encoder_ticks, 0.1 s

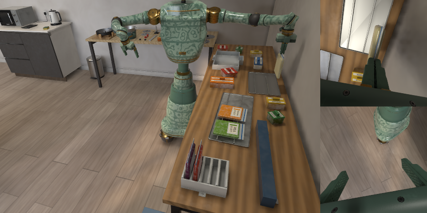R joints 51 83 -53 115 144 -124 100, 293 -397 1095, -31 14 -94, 42 91 0, 110. L joints 71 75 -50 52 118 -125 11, 384 690 1147, 1 0 -100, 13 99 0, 2. Torso joints 447. Base. Camera 1917 106 1702, -82 -15 -55, -14 99 -6
2633,2991,1450,3355,3689,635,3187,110,2854,2902,1481,2644,3391,621,2168,2,447,0,0,2048

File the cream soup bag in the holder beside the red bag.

2632,2993,1450,3356,3688,637,3185,110,2854,2904,1481,2648,3394,618,2171,0,447,23,0,2037
